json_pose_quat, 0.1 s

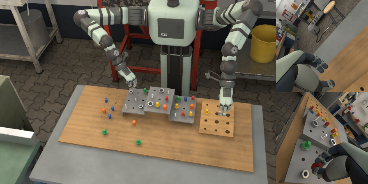R 399 -173 974, 0 1 -100, 50 87 0, 7, tips 13 30 105, 20 50 105, 6 49 105, -8 36 49. L 572 300 1053, 0 -1 -100, -100 -9 0, 26, tips 12 -19 104, 20 -58 105, 5 -59 105, -8 -34 55. Base. Camera 1514 213 2103, -67 -21 -71, -23 97 -7
{"right": {"position": [0.399, -0.173, 0.974], "rotation": [0.003, -0.259, -0.966, -0.003], "gripper": 0.007, "thumb": [0.013, 0.030, 0.105], "index": [0.020, 0.050, 0.105], "middle": [0.006, 0.049, 0.105], "ring": [-0.008, 0.036, 0.049]}, "left": {"position": [0.572, 0.300, 1.053], "rotation": [0.002, 0.738, -0.675, 0.002], "gripper": 0.026, "thumb": [0.012, -0.019, 0.104], "index": [0.020, -0.058, 0.105], "middle": [0.005, -0.059, 0.105], "ring": [-0.008, -0.034, 0.055]}, "base": [0.000, 0.000, 0.000]}

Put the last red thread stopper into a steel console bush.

{"right": {"position": [0.400, -0.183, 0.961], "rotation": [0.002, -0.259, -0.966, 0.000], "gripper": 0.000, "thumb": [0.013, 0.036, 0.103], "index": [0.019, 0.047, 0.104], "middle": [0.005, 0.046, 0.104], "ring": [-0.008, 0.035, 0.049]}, "left": {"position": [0.572, 0.301, 1.053], "thumb": [0.013, -0.020, 0.105], "index": [0.020, -0.059, 0.105], "middle": [0.005, -0.058, 0.105]}}
